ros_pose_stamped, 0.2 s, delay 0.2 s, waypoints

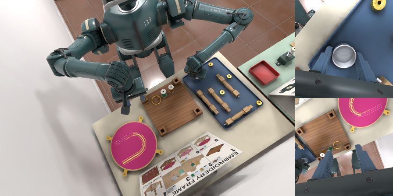R 489 -93 347, 0 0 -100, 0 -100 0, 48. L 313 244 26, -17 17 -97, 72 70 0, 49. Base. Camera 785 -4 982, -42 -6 -91, 27 95 -18
right_pose: {position: {x: 0.4885, y: -0.0930, z: 0.3472}, orientation: {x: -1.000, y: 0.000, z: 0.001, w: 0.001}}
right_gripper: {position: 0.0484}
left_pose: {position: {x: 0.3130, y: 0.2445, z: 0.0257}, orientation: {x: -0.387, y: -0.914, z: -0.047, w: 0.113}}
left_gripper: {position: 0.0486}
base: {forward: 0.0000, left: 0.0000, turn_left: 0.000}

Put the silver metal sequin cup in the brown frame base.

right_pose: {position: {x: 0.4881, y: -0.0929, z: 0.3473}, orientation: {x: -1.000, y: 0.000, z: 0.000, w: 0.000}}
left_pose: {position: {x: 0.3131, y: 0.2444, z: 0.0260}, orientation: {x: -0.390, y: -0.913, z: -0.047, w: 0.111}}
left_gripper: {position: 0.0354}
base: {forward: -0.0003, left: 0.0005, turn_left: 0.001}
